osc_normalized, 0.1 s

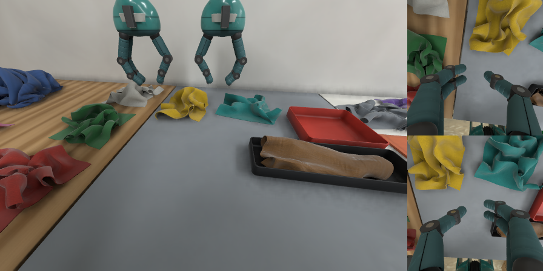R 573 -40 138, -1 0 -100, -1 -100 0, 31, tips 0 -25 145, 12 24 147, -12 23 146. L 570 135 139, 0 0 -100, 1 -100 0, 32, tips 0 25 145, 12 -24 146, -12 -24 146. Base. Head 0 38. Camera 194 0 248, 79 0 -62, 0 -100 0

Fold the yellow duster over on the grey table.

[0.000, 0.000, 0.000, 0.000, 0.000, 0.000, 0.50, 0.000, 0.000, 0.000, 0.000, 0.000, 0.000, 0.000, 0.000, 0.000, 0.000, 0.000, 0.000, 0.000, 0.000, 0.000, 0.49, 0.000, 0.000, 0.000, 0.000, 0.000, 0.000, 0.000, 0.000, 0.000, 0.042, -0.060, 0.070, 0.000, 0.000]
